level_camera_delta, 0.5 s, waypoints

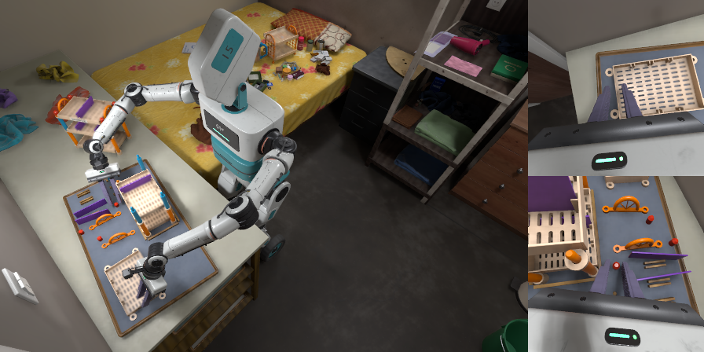R -635 1176 728, 20 84 -51, -93 0 -36, 27. L -401 1152 300, -36 88 -29, -63 0 77, 27. Base. Camera 1218, 2 80 60, 100 -3 0

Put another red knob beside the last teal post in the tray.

R489448487500525500500 L500500500 B500500500
